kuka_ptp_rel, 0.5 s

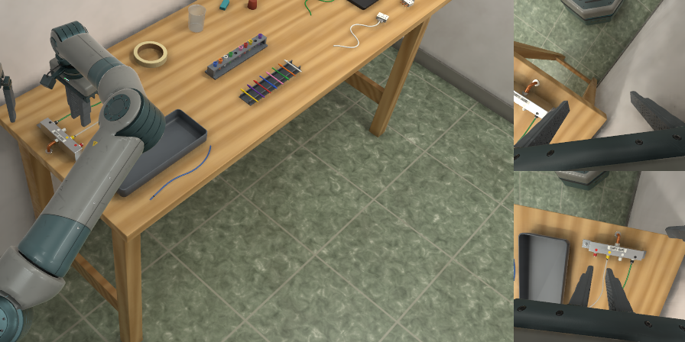R joints -56 146 49 81 120 -75 76, 699 -302 107, 4 0 -100, 68 74 2, 26. L joints 82 -7 -49 53 55 -116 49, 721 -58 73, 0 0 -100, 0 100 0, 128. Torso joints 548. Camera -481 -541 1379, 62 -12 -77, -4 -99 12

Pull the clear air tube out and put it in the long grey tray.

R: PTP_REL {A1 0.19, A2 -0.36, A3 -0.03, A4 0.86, A5 -0.54, A6 0.78, A7 0.56}
L: PTP_REL {A1 -0.27, A2 0.04, A3 -0.06, A4 0.29, A5 -0.06, A6 0.05, A7 0.16}
